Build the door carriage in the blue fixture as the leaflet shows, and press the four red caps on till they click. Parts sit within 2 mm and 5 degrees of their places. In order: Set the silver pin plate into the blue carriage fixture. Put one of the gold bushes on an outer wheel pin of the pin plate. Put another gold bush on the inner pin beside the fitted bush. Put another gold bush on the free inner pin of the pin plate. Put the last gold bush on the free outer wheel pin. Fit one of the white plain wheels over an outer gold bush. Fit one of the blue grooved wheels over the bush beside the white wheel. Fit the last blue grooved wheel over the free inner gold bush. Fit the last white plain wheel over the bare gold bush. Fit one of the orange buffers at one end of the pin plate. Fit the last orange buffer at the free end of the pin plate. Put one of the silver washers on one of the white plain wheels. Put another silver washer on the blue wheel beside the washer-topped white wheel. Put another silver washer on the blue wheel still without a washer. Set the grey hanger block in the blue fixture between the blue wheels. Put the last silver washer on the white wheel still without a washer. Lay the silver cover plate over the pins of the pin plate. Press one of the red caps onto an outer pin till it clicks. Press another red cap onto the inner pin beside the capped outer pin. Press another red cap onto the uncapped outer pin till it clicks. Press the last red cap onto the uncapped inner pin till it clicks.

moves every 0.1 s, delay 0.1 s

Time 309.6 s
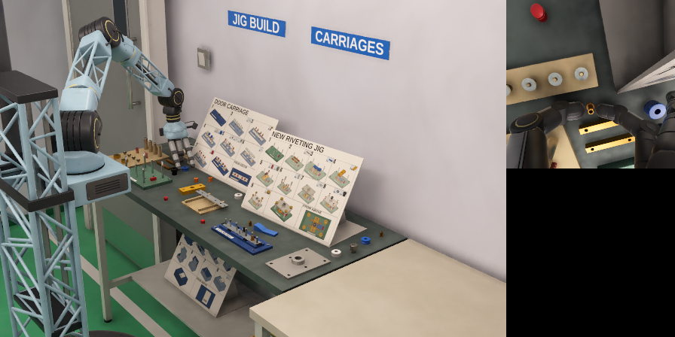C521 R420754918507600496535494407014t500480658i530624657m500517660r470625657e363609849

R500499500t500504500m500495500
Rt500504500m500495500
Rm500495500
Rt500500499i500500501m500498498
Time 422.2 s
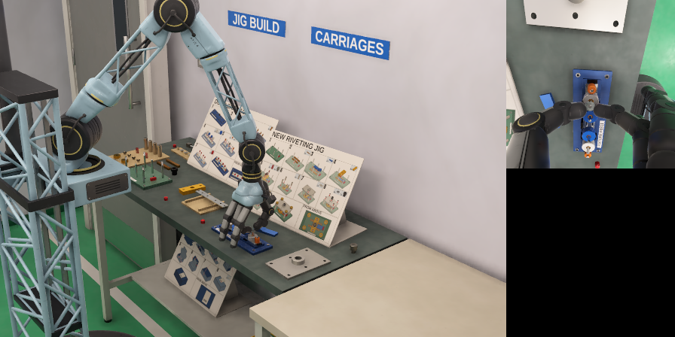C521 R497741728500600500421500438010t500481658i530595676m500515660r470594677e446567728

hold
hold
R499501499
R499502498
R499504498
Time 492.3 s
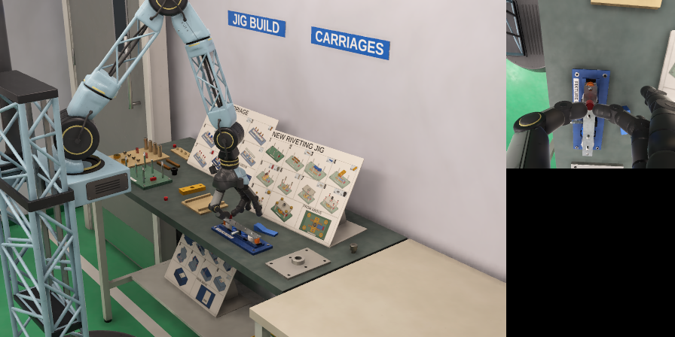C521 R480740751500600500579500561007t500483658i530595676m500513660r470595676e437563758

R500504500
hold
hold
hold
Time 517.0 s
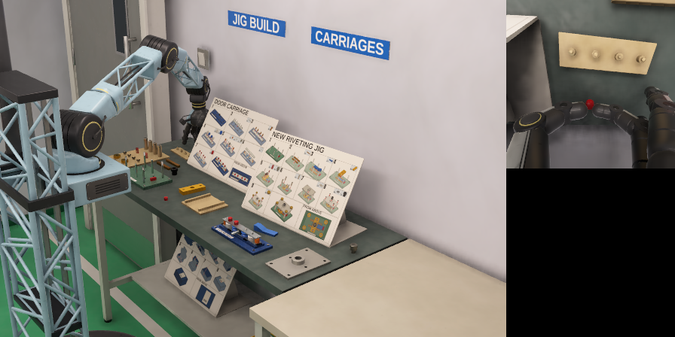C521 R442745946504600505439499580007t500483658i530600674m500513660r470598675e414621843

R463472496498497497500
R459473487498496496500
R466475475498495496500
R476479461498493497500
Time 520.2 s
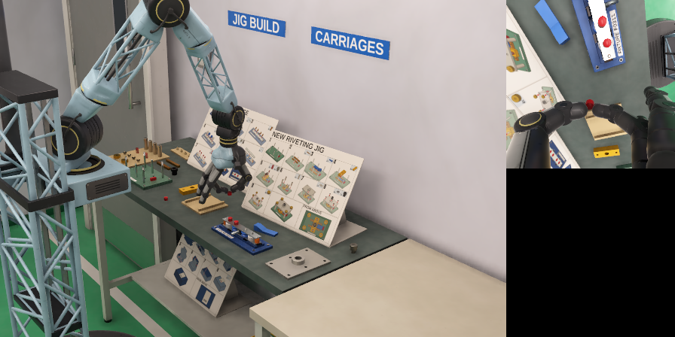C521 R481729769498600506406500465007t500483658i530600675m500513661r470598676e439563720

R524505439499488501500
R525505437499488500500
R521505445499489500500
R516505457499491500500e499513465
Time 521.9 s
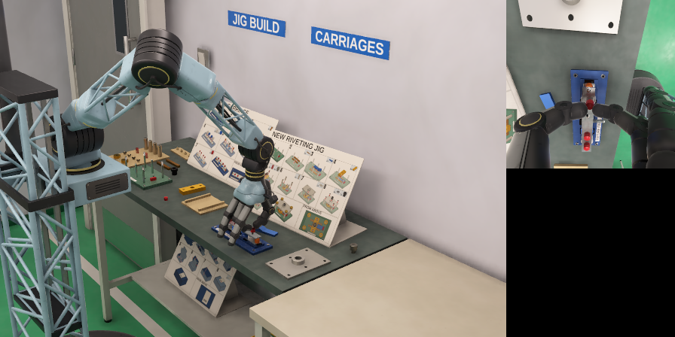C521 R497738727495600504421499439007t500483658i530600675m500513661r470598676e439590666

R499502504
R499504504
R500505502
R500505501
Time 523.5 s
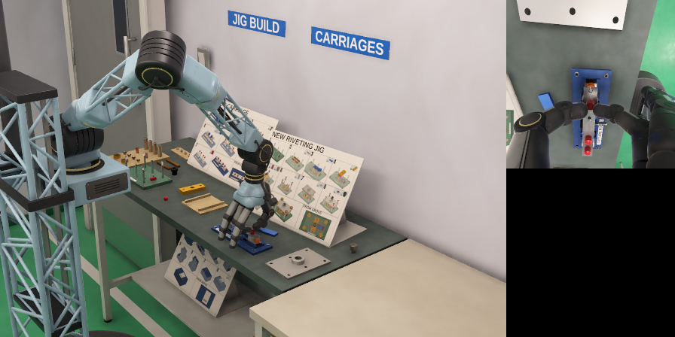C521 R497741729496600504421499439007t500483657i530595676m500514660r470595676e441591668

R500504500t500512493m500479488
R499500500t500504498m500492497
R500499501t500499500m500499500
Rm500501500
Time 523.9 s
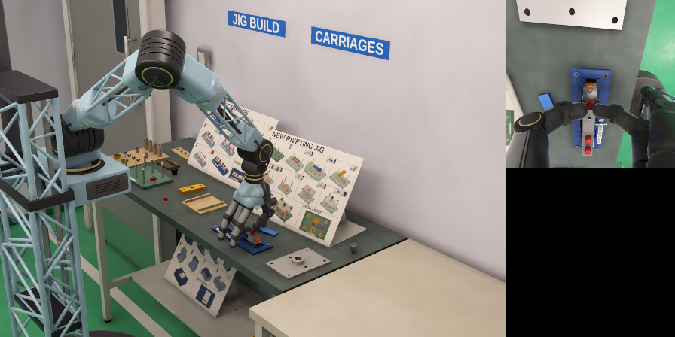C521 R497741729495600504421499439007t500483657i530595676m500513660r470595676e441590668

Rt500499500
R500500500t500498500m500502500
Rt500496500m500504500
Rt500496500i500509496m500505500r500508496
Ri500519490r500519490
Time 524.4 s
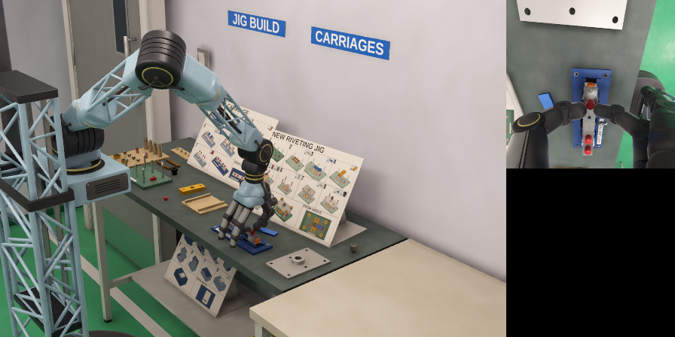C521 R497741729495600504421499439014t500480657i530597675m500517660r470597675e441590668

Ri500520488r500520488
R500498500i500516489r500516489
R500491500i500512490r500510492
R498484501500502500500i500509493r500509493
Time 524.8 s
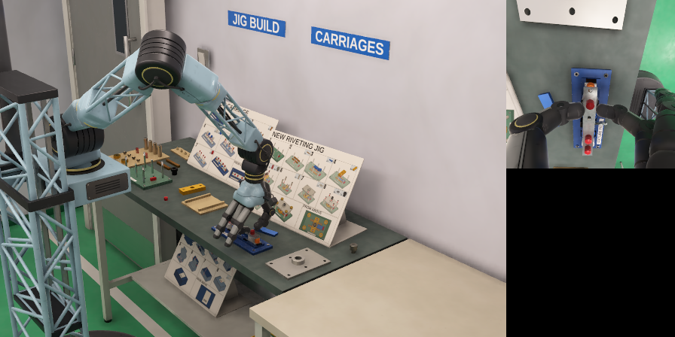C521 R497739729495600504421499439017t500478657i530618662m500519660r470618662e440590668

R493483507500510500500i500506495r500506495
R488486513500519500500
R484491519500528500500e494477522
R480495522500534500500i500503497r500501499e496476529
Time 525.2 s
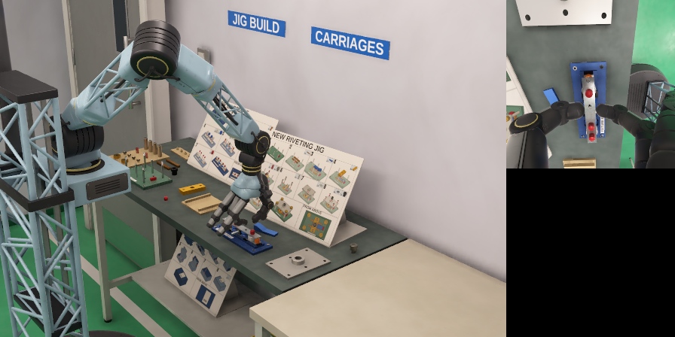C521 R493733733497600505408499461018t500478657i530621660m500519660r470624658e437581674

R479497524500537500500e498474535
R479498524500538500500e498474540
R478499524500538500500e498475543
R478500524500537500500e498477545
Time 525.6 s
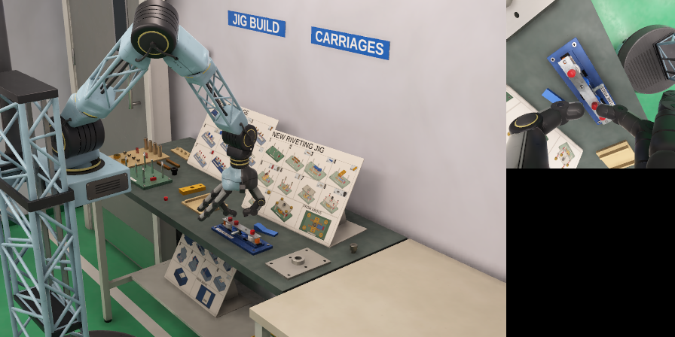C521 R485733742500600505400499508018t500478657i530622659m500519660r470625657e436570691

R479500524500537500500e498479546
R479500523500537500500e497482547
R480500522500535500500
R481500521500532501500
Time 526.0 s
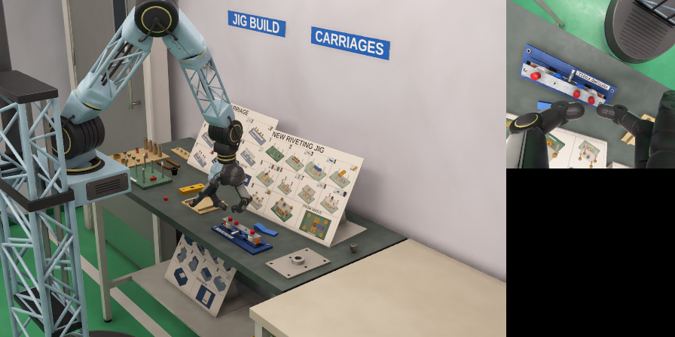C521 R476733752503600505419499559018t500478657i530622659m500519660r470625657e435561711

R482501521500531501500
R483501520500530501500
R482502520500530501500
R483502519500530500500
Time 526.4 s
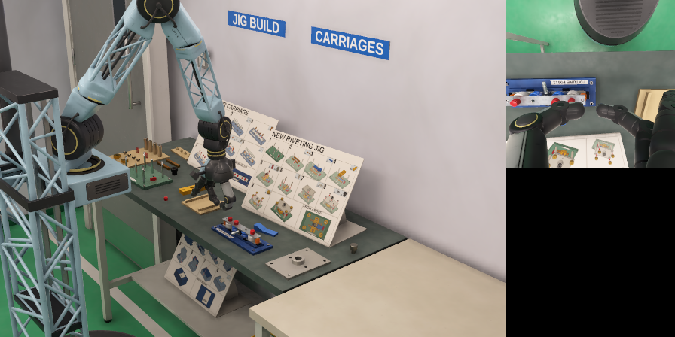C521 R468733761503600503459499591018t500478657i530622659m500519660r470625657e433557728

R483502519500530500500
R483501520500529501500
R483501519500529501500
R483502519500530501500
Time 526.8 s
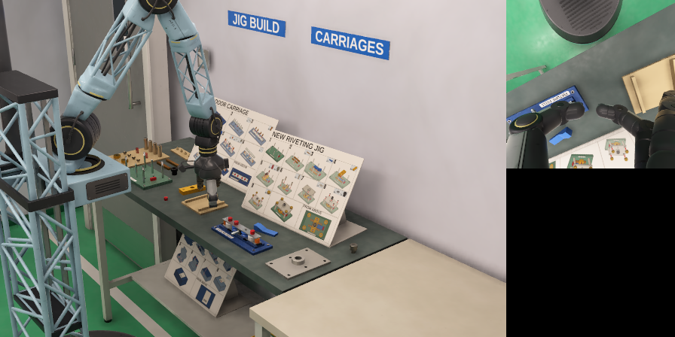C521 R462734768503600501496499600018t500478657i530622659m500519660r470625657e429555744

R482503521500531500500
R481503521500532500500
R481502521500532501500
R480502522501534501500
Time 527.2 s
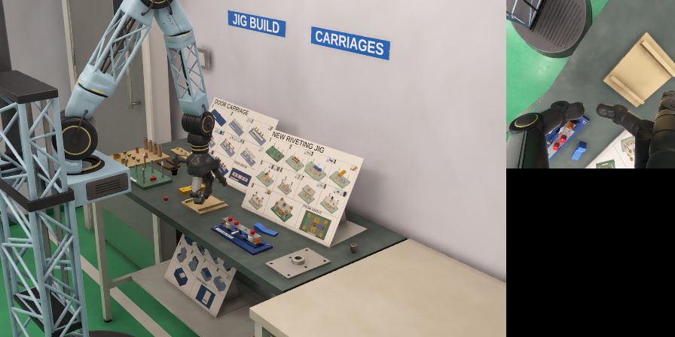C521 R453735778503600499547499588018t500478657i530622659m500519660r470625657e425555758

R479503523501536501500
R478503524500537501500
R477503526500539501500
R476504527501541500500
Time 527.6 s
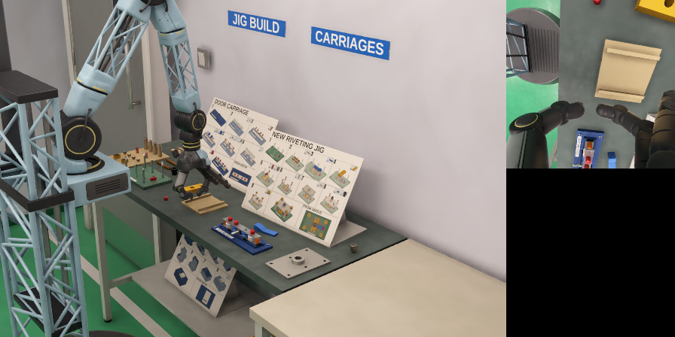C521 R444736788501600498586500551018t500478657i530622659m500519660r470625657e419555772

R476504528501543500500
R475504529501544500500
R474504530501546501500
R472505530501547501500
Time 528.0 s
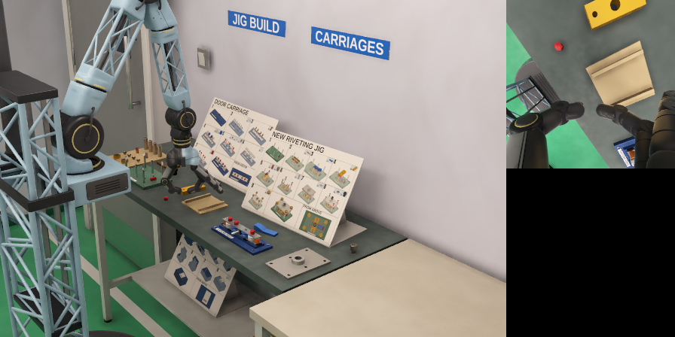C521 R434738800500600498599500487018t500478657i530622659m500519660r470625657e410556785

R472505531501548500500
R472506531501548500500
R473508530501546500500
R478512524501538500500
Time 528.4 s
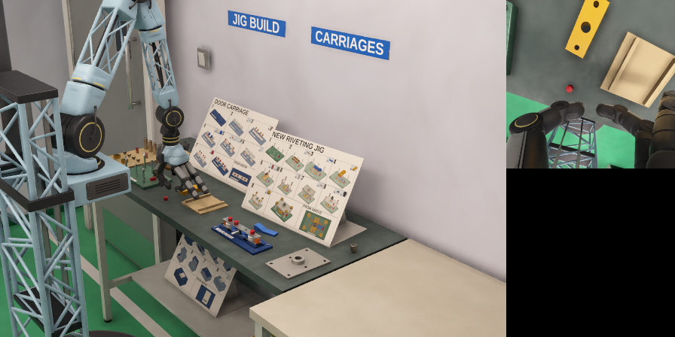C521 R422741813500600499568500426018t500478657i530622659m500519660r470625657e399559798

R484514518501528500500
R492514509501515500500
R497511503
R500506500
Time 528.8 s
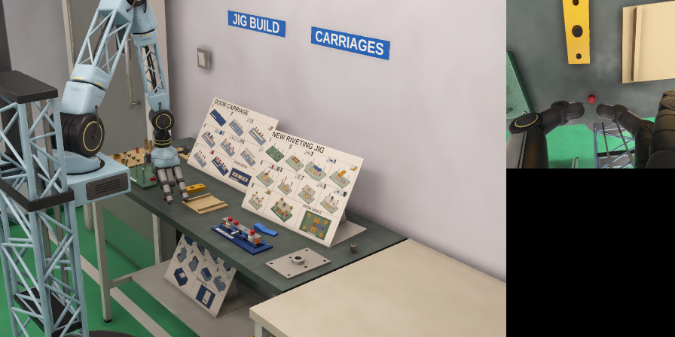C521 R418746817500600500546500411018t500478657i530622659m500519660r470625657e399563805

hold
hold
hold
hold
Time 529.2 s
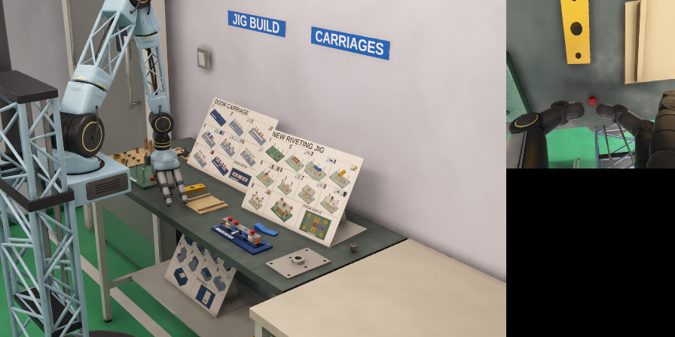C521 R418747817500600500546500411018t500478657i530622659m500519660r470625657e400564805

R501506498
R501512497
R501513498
R500509499
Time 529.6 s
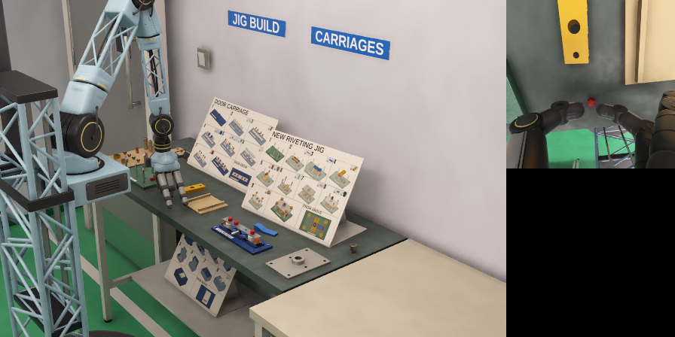C521 R418751817500600500546500411018t500478657i530622659m500519660r470625657e406566806

hold
R500501500
hold
hold
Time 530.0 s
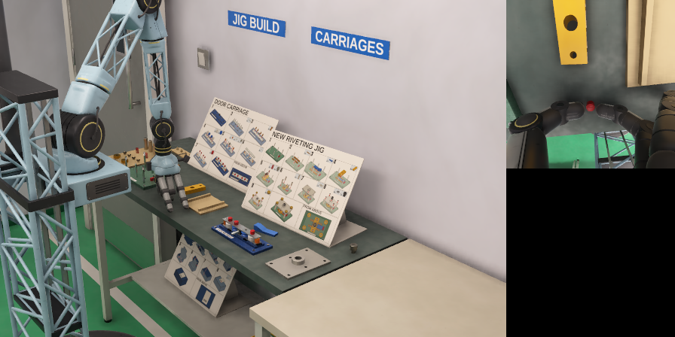C521 R418752817500600500546500411018t500478657i530622659m500519660r470625657e407567806

Rt500503501i500502498m500496500
Rt500505501m500495500
Rm500495500
Rt500504500i500503497m500494500
Rt500504500m500495500
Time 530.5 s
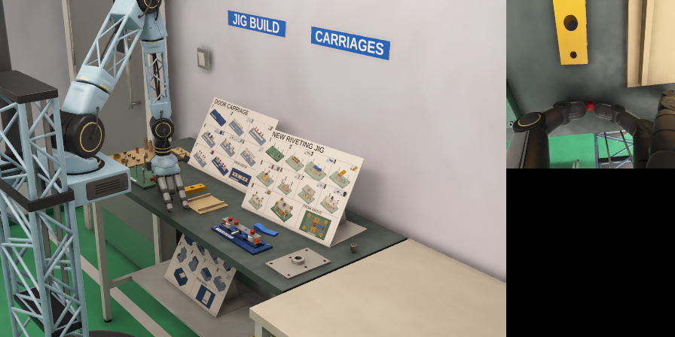C521 R418752817500600500546500411009t500482658i530621660m500514661r470625657e407567806

Rt500500499m500497498
Rt500502498i500501499m500495496r500496504
Ri500499500r500494505
Rt500504498i500499501m500495498r500494505
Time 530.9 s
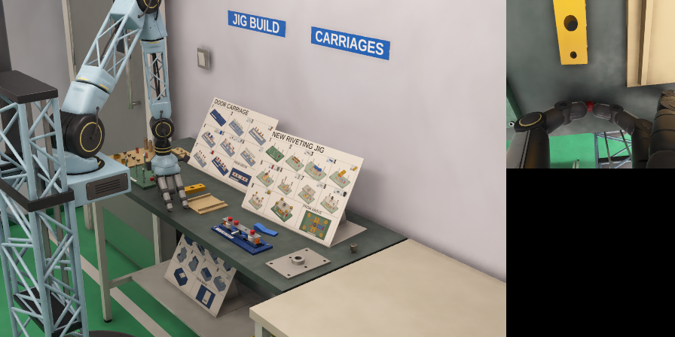C521 R418752817500600500546500411007t500483658i530620661m500513660r470623659e407567806

Ri500499500r500495504
Ri500500499m500494497r500494505
Rt500505498i500498501m500493497r500493505
Ri500492505m500492497
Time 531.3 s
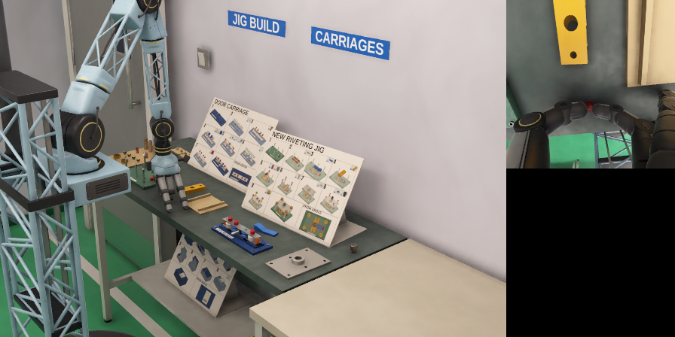C521 R418752817500600500546500411007t500483658i530616663m500513660r470614666e407567806

R500496500
R500489500t500506497i500492505m500491496r500494504
R503483496500502500500i500494504m500490495r500493504
R509480489500505500500t500507496i500494504r500493504
